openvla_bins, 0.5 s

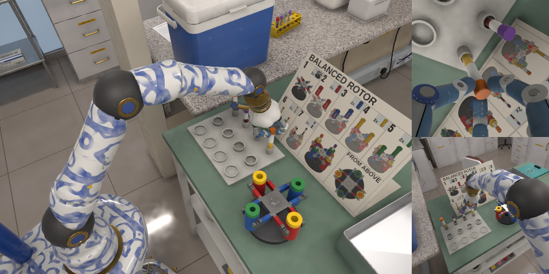R 203 -22 978, 37 44 82, 76 -65 1, 18, tips 0 -15 147, 15 9 147, -15 9 147. Camera 1741, -7 -65 -76

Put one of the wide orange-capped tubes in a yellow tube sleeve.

126 116 114 128 128 128 1 128 135 125 119 123 125 135 125 125
